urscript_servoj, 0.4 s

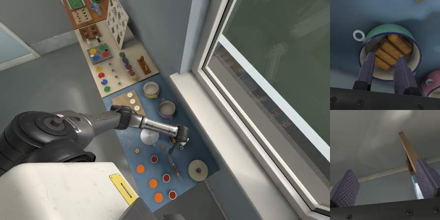R joints -36 29 -95 92 -41 -73 135, -290 -110 142, 0 0 -100, 42 91 0, 94. L joints 20 19 -66 84 27 -77 60, 355 76 101, 0 0 -100, -3 100 0, 33. Torso joints 653. Base. Head 46 69. Camera 199 40 976, 25 26 -93, 72 -69 0
servoj([-0.6349, 0.5012, -1.6567, 1.6140, -0.7150, -1.2659, 2.3618]) # right
rq_move(0) # right
servoj([0.3533, 0.3393, -1.1479, 1.4737, 0.4741, -1.3376, 1.0405]) # left
rq_move(167) # left
set_torso([0.653])
set_base([0.000, 0.000, 0.0000])
set_head([0.8092, 1.2007])

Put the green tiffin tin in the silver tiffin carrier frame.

servoj([0.2612, 0.3199, -1.0638, 1.5168, 0.3911, -1.3771, 1.3101]) # left
rq_move(190) # left
set_base([0.000, 0.000, 0.0003])
